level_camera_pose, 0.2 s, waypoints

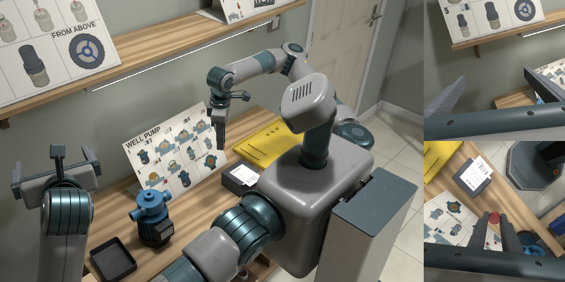R 20 844 1084, 0 100 0, -15 1 -99, 24. L -357 543 647, -44 28 85, 89 3 45, 128. Base. Camera 1939, -1 61 79, 100 1 0
R505711521500600500485501401024 L411636412456528585589503545128 B500500500

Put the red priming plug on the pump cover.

R485707501500600500508500400000 B500499500
